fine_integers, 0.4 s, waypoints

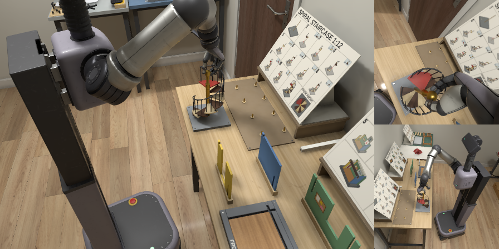R 454 1 225, -42 0 -91, 91 -1 -42, 18, tips 12 24 104, 20 54 105, 6 55 106, -9 34 51. Base. Camera -18 -874 856, 29 68 -67, 90 -43 -5
45399,120,22510,-19840,-19702,4374,1823,1243,2380,10447,1998,5427,10516,555,5500,10570,-881,3428,5061,0,0,0

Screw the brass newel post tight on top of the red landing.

45244,-86,22501,-26344,-6515,1491,371,1379,3630,10061,1907,4883,10359,530,4810,10346,-882,3564,4837,-41,-69,1
